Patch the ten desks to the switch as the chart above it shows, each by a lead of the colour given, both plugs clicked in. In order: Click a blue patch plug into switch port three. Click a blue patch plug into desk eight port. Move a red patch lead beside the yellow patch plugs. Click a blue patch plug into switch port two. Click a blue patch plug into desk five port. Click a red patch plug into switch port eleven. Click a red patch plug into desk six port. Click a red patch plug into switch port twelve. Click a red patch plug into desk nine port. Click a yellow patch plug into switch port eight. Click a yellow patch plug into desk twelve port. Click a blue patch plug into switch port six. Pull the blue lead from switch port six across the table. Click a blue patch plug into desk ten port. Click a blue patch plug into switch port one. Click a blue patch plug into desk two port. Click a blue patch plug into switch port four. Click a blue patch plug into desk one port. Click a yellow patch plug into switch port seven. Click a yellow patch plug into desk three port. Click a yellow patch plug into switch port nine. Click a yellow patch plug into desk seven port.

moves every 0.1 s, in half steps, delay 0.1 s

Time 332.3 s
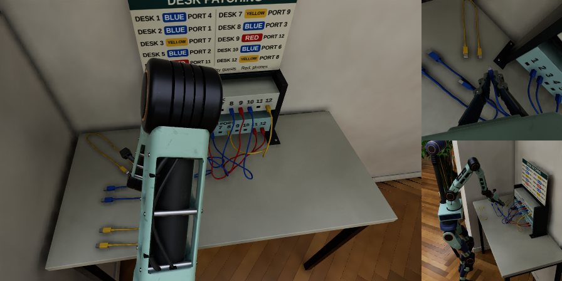C550 R446691373486574566546446571011e487558309

R509496503523526480500
R510496505523526480500
R510498505521526479500
R509500508521526479500
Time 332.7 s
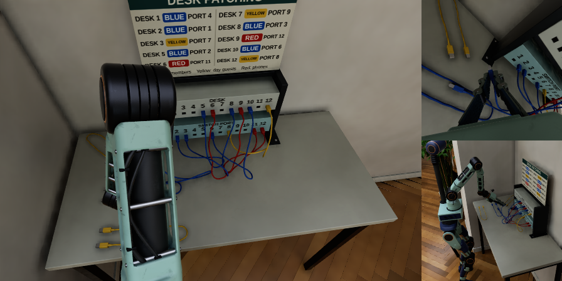C550 R449690374512560579548426548011e469564315

R509500508518526478500
R509500508518526476500e438556530
R509500508518524476500
R509502510518524476500
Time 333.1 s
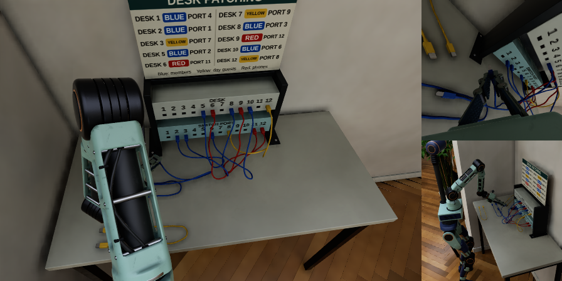C550 R451690375537544582541413529011e455576321

R508502512515524474500
R509502514515524474500
R507502515513524475500
R507502515513524473500
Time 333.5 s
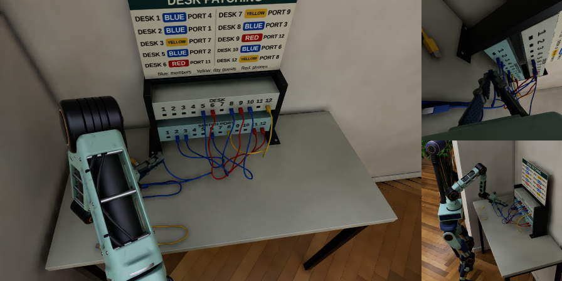C550 R453690378559526577526404512011e443589325

R505504517510524472500
R504506520508522472500
R505506522507520475500
R504506526506518477500e466568500
